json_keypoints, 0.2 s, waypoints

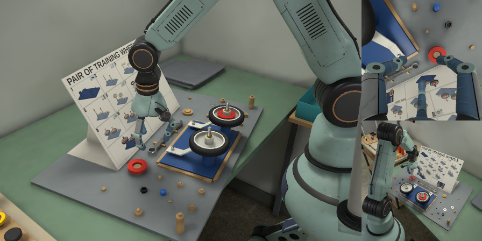R 427 133 111, 0 -1 -100, 88 47 -1, 69, tips 0 -43 146, 37 21 147, -37 21 146. Base. Camera 35 789 644, 35 -77 -53, -91 -42 0
{"arm": {"points": [427.5, 133.9, 230.8, 387.7, 111.8, 111.1, 466.6, 153.7, 110.5], "thumb": [0.0, -42.6, 146.5], "index": [37.1, 21.2, 146.5], "middle": [-36.9, 21.5, 146.4]}, "base": [0.0, 0.0, 0.000]}

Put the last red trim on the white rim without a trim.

{"arm": {"points": [450.4, 164.1, 215.0, 412.5, 140.9, 94.9, 488.7, 187.7, 95.1], "thumb": [0.0, -42.8, 146.5], "index": [36.9, 21.0, 146.6], "middle": [-36.9, 21.6, 146.4]}, "base": [-0.1, 0.4, 0.000]}
